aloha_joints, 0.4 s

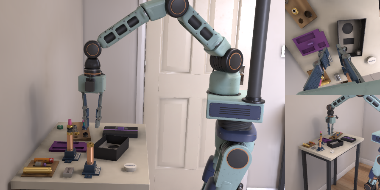R joints -42 47 -17 80 16 55 104, 530 306 120, 0 1 -100, -99 -12 0, 29. Torso joints 441. Base. Camera 104 1507 498, 18 -96 -21, -98 -20 3
[-0.736, 0.828, -0.300, 1.399, 0.278, 0.954, 1.821, 0.21, 0.441, 0.000, 0.000, 0.000]

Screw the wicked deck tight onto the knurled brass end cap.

[-0.519, 0.872, -0.221, 1.332, 0.207, 0.956, 1.364, 0.21, 0.441, 0.000, 0.000, 0.000]
